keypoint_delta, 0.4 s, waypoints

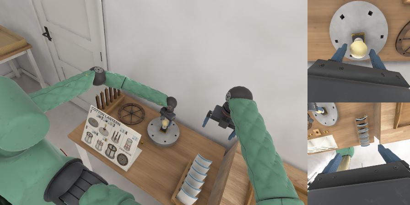R 359 632 450, 0 100 0, 87 0 -50, 110. L 215 1072 812, 0 100 -1, -71 1 71, 68. Base. Camera 1981, 8 73 68, 99 -11 0

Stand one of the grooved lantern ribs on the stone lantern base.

R500500499 L463447507517500483483501520
